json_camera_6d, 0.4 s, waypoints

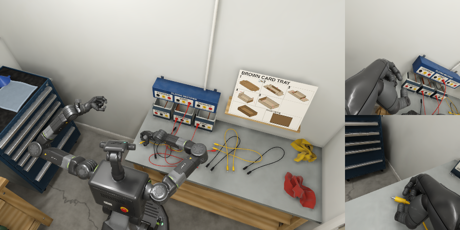R -217 196 1830, -45 68 58, -40 -73 55, 10, tips 17 30 106, 18 65 108, 7 44 74, -10 40 66, -21 39 59. L -405 -60 1575, 91 23 34, 2 81 -59, 10, tips 17 -29 107, 18 -65 108, 6 -43 74, -10 -40 66, -21 -39 60. Base. Camera 1602, -1 -59 -81
{"right": {"position": [-0.217, 0.196, 1.830], "rotation": [-0.799, -0.009, -0.601, -0.404, -0.733, 0.547], "gripper": 0.010, "thumb": [0.017, 0.030, 0.106], "index": [0.018, 0.065, 0.108], "middle": [0.007, 0.044, 0.074], "ring": [-0.010, 0.040, 0.066], "little": [-0.021, 0.039, 0.059]}, "left": {"position": [-0.405, -0.060, 1.575], "rotation": [0.414, -0.546, -0.728, 0.021, 0.805, -0.593], "gripper": 0.010, "thumb": [0.017, -0.029, 0.107], "index": [0.018, -0.065, 0.108], "middle": [0.006, -0.043, 0.074], "ring": [-0.010, -0.040, 0.066], "little": [-0.021, -0.039, 0.060]}, "base": [0.000, 0.000, 0.000]}

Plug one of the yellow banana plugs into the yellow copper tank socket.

{"right": {"position": [-0.218, 0.205, 1.846], "rotation": [-0.800, -0.007, -0.600, -0.403, -0.735, 0.545], "gripper": 0.010, "thumb": [0.018, 0.029, 0.106], "index": [0.017, 0.065, 0.108], "middle": [0.006, 0.044, 0.074], "ring": [-0.010, 0.040, 0.066], "little": [-0.021, 0.040, 0.058]}, "left": {"position": [-0.404, -0.060, 1.574], "rotation": [0.415, -0.546, -0.728, 0.020, 0.806, -0.592], "gripper": 0.010, "thumb": [0.017, -0.029, 0.107], "index": [0.018, -0.064, 0.108], "middle": [0.006, -0.044, 0.074], "ring": [-0.010, -0.040, 0.065], "little": [-0.021, -0.039, 0.059]}, "base": [0.000, 0.000, 0.000]}
